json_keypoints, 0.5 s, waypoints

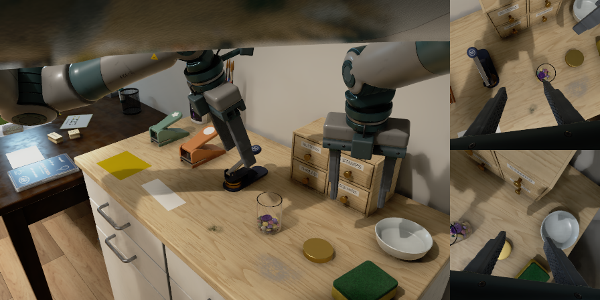R 748 -63 958, 17 4 -98, 41 -91 3, 73. L 642 149 1011, 33 -9 -94, -25 -97 0, 70. Camera 190 -324 1371, 58 66 -48, 74 -67 -3
{"right": {"points": [727.7, -68.4, 1075.9, 729.3, -21.2, 956.2, 767.4, -105.5, 959.3]}, "left": {"points": [602.6, 159.4, 1123.7, 631.1, 105.2, 1011.1, 653.6, 192.3, 1010.8]}}

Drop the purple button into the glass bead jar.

{"right": {"points": [727.9, -68.6, 1075.6, 729.4, -21.3, 956.0, 767.6, -105.7, 959.1]}, "left": {"points": [600.8, 164.0, 1128.7, 628.7, 110.6, 1015.6, 651.3, 197.6, 1015.8]}}
